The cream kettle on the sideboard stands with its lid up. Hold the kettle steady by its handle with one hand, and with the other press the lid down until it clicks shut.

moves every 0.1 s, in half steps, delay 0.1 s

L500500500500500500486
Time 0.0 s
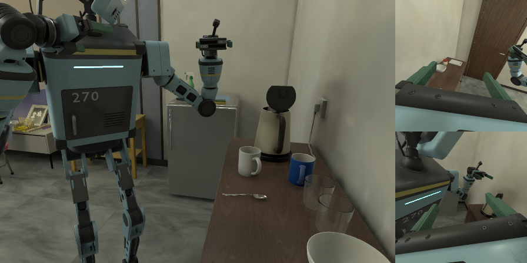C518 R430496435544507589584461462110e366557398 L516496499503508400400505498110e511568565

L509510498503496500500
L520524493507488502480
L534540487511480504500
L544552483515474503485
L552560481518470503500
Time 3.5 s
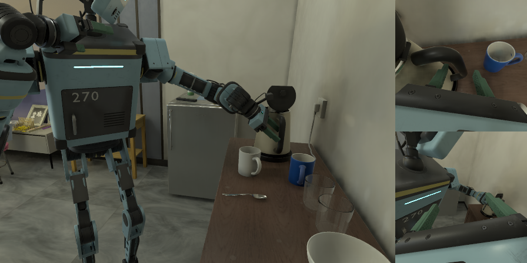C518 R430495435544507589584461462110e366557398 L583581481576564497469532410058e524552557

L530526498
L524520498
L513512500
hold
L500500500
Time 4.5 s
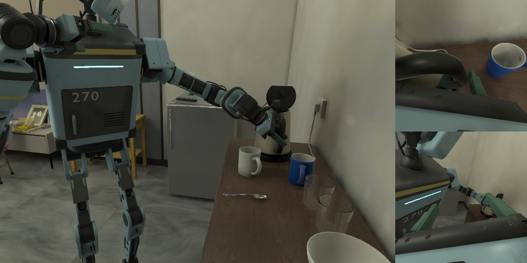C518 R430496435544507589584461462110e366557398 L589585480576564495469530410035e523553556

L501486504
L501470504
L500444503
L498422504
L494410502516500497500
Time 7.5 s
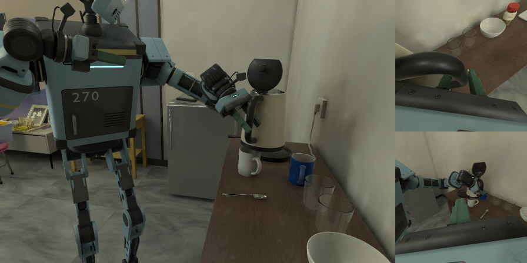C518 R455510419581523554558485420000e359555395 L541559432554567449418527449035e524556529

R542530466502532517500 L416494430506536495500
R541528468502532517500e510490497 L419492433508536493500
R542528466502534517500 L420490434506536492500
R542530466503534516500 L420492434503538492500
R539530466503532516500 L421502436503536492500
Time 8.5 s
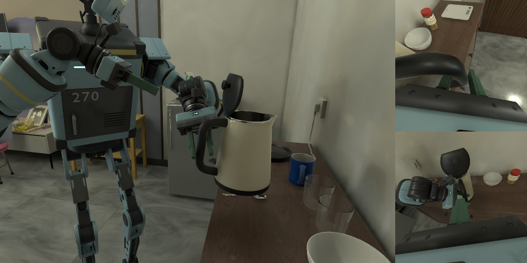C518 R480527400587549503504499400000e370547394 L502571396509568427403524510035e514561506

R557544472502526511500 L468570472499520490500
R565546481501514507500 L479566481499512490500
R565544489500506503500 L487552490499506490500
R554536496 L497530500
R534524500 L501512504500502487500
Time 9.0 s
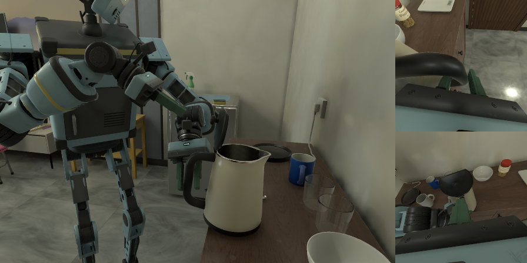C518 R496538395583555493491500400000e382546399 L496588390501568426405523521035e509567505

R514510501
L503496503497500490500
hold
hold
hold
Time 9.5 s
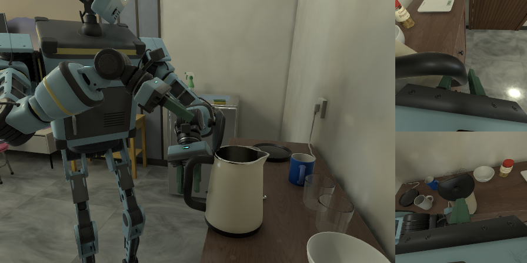C518 R498540395584554493491500400000e384547400 L496589391501567426405525521034e509567506

hold
hold
R496496501
hold
hold
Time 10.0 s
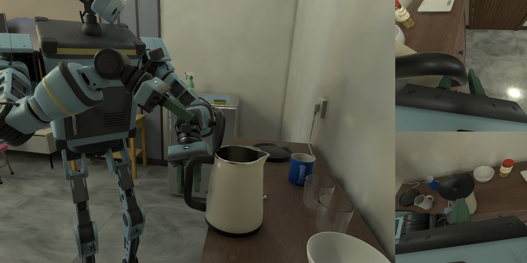C518 R498540395584554493491500400000e383547400 L496589391501567426405525521034e509567506

hold
R531506505
R559512507
R572510510
R568502505
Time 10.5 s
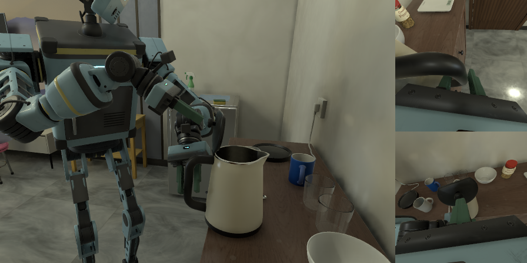C518 R508541396584554493491500400000e391544404 L496589391501567426405525521034e509567506

R566502504
R568504502
R566518504
R562528502
R552536500
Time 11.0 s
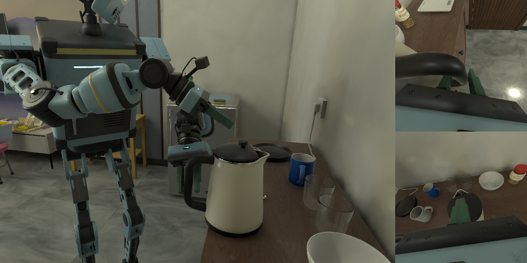C518 R526546397583555493491500400000e407536414 L496589391501567426405525521034e509567506

R543540500
R524534500
R508526501
R500524500
R498530501 L501492502
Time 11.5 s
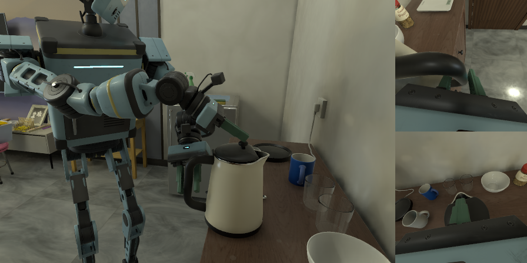C518 R532553397584554493491500400000e412534421 L496589391501567426405525521034e509567506

R498526501
hold
hold
hold
R493508498
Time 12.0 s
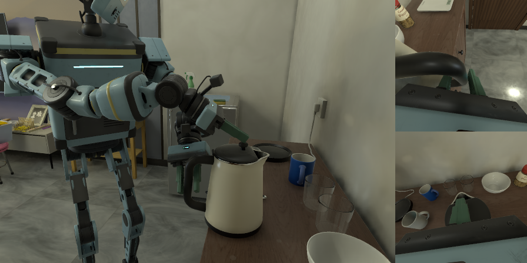C518 R533553397585552493492500400000e412535421 L496589391501567426405525521034e509567506

R487486498501502507510
R473456497
R457426500501500502522
R442422500e458504454
R433428499500500500522e457506456 L501490504e505500509
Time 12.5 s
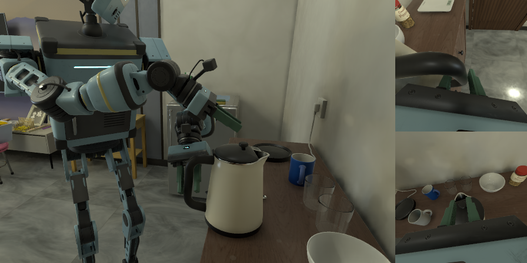C518 R524541396584554492491500400025e405535412 L496589391501567426405525521034e509568506

R428436493 L503480503498498489500e507496508
R426438487500498500532 L505462506498496489500e510490505
R423446481 L513430515500492487500e518480506
R421446478500500500535 L525404526500486487500e525470508
R419448477 L540398537500480487500e529468512
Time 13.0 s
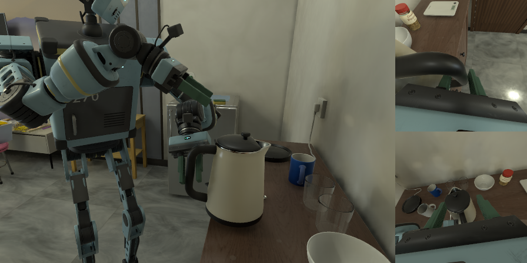C518 R505525392584554492491500400085e392535401 L499577393505566425404525515035e512564506

R422450477500500500525 L550408549501474486500e530472519
R436458481 L560422557502468487500e529476525
R450466485 L568434563502464490500e529478531
R469482492 L574456568504462489500e528484539
L577476571504464489500e525488544
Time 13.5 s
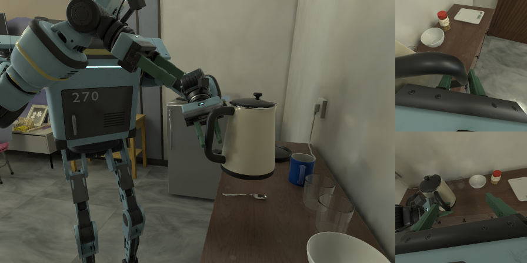C518 R489515387584554492490500400110e382533395 L515559408528565429404526486035e519558513

L580488571504464489500e522494550
L581494573505462490500e519494550
L581496576508462491500e519492550
L581496578508462491500e517488551
L585496580509462489500e519486552
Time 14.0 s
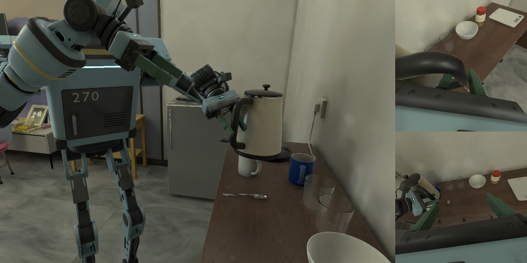C518 R489515387584554492490500400110e382533395 L536558428550564442415526454035e523557527

L582496580508464491500
L582496580509466492500
L580494581509466492500
L579494582511466491500
L579494582510468494500
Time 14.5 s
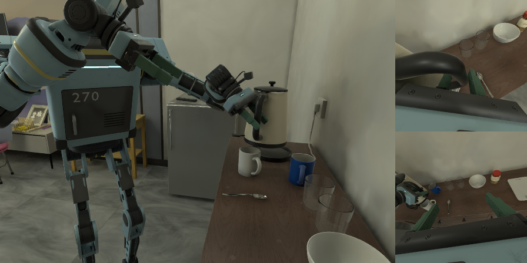C518 R490515387584554492490500400110e382533395 L558559449567564461434526429035e526553541

L578492581509470495500
L576496582510468494500
L572502581510468494500
L568508579512472495500
L561524574511474498500
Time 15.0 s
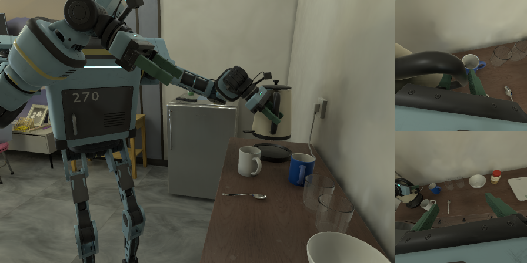C518 R490515387584554492490500400110e382533395 L579561469575563481457526414035e527548553

L555540566511476498500
L538556547510484497500
L519562528512490495500
L506556516
L499542508
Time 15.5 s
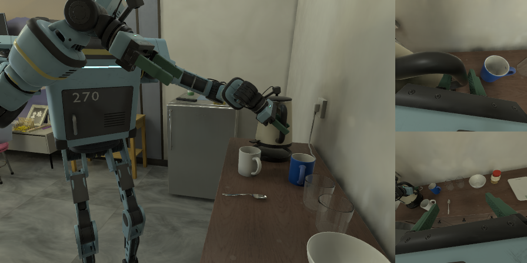C518 R490515387584554492490500400110e382533395 L589576480578563491469526408035e524550558

L497520505513500500500
hold
hold
hold
L495492504513500500500
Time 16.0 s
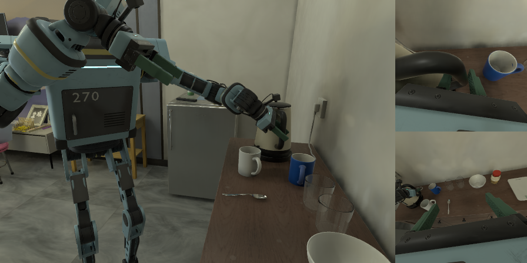C518 R490515387584554492490500400110e382533395 L589580480577563492469526409035e524551558

hold
L497492503514500501500
R496498498
hold
hold
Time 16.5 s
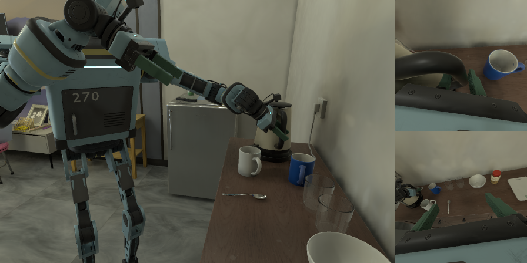C518 R489515387584554492490500400110e382533395 L589580480576564493469528409035e524552557

hold
L497502505
R497500500 L497514508
L495520507
L495514504
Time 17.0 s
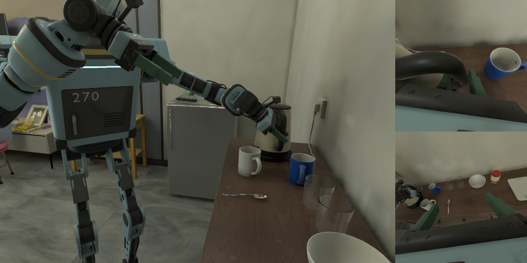C518 R489515387584554492490500400110e382533395 L589584481576564493469527409035e523552558

L497504503
L497496503513500500500
hold
hold
L497500503498500501524
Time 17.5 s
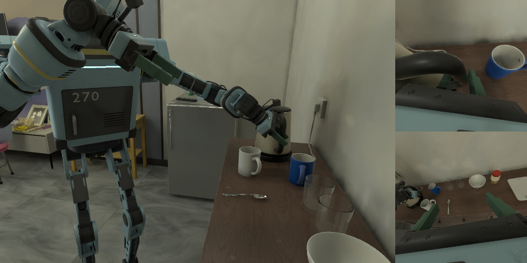C518 R489515387584554492490500400110e382533395 L589585481576564494469528409035e523553558

hold
hold
hold
L497502500503500500500
L481492503
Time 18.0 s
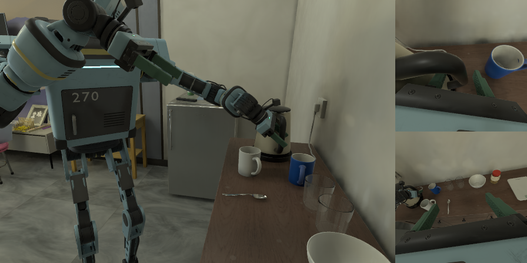C518 R489516386584554492490500400110e382533395 L589585481576564493468527409059e523553558

L464482504
L447474506
L434466506
L423460503
L418454500500500500521
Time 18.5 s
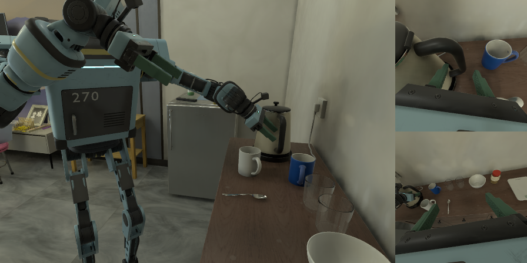C518 R489515387584554492490500400110e382533395 L574577482576564493468528409059e523550562

L417444490e514478488
L425436483500498500539e522466473
L439442481e521468466
L455452481e517474467
L475472490e510486481
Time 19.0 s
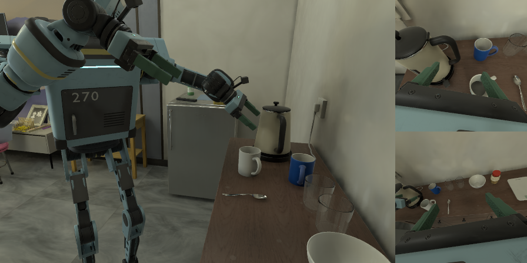C518 R489515387584554492490500400110e382533395 L556563479577564494469528409098e528543556

hold
hold
hold
hold
hold
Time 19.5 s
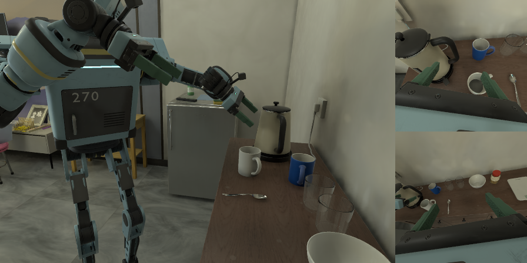C518 R489515387584554492490500400110e382533395 L555561478576564494469528409098e528543555

hold
hold
hold
hold
hold
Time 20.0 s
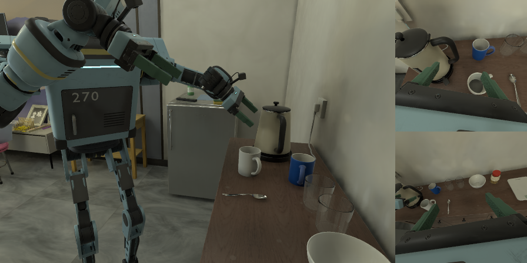C518 R489515387584554492490500400110e382533395 L555561478576564494469528409098e528543555

done
